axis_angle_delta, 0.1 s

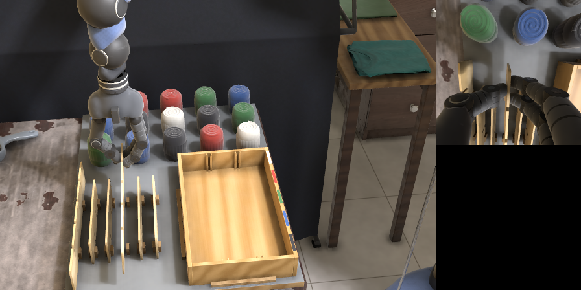R 566 -735 113, 0 -1 -100, -67 74 -1, 0, tips 0 -11 176, 15 9 178, -15 10 178. Camera 1306 69 972, -64 -47 -61, -59 81 -1

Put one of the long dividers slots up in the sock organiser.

position: -0.9 1.1 3.7; rotation: 0.71 0.71 0.05 0.2; thumb: 0.0 2.2 -1.1; index: 0.0 -1.7 -0.8; middle: 0.0 -1.8 -0.9
